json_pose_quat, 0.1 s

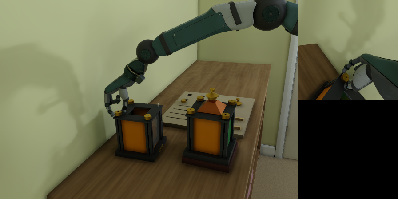R 713 -423 954, 1 -1 -100, 83 -56 2, 8, tips 2 31 124, 30 62 126, 6 45 67. Base. Camera 910 433 1353, -32 -87 -38, -93 37 -6
{"arm": {"position": [0.713, -0.423, 0.954], "rotation": [0.008, 0.883, 0.470, 0.003], "gripper": 0.008, "thumb": [0.002, 0.031, 0.124], "index": [0.030, 0.062, 0.126], "middle": [0.006, 0.045, 0.067]}, "base": [0.000, 0.000, 0.000]}

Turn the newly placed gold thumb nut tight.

{"arm": {"gripper": 0.000, "thumb": [0.011, 0.045, 0.122], "index": [0.025, 0.048, 0.122], "middle": [0.007, 0.045, 0.067]}}
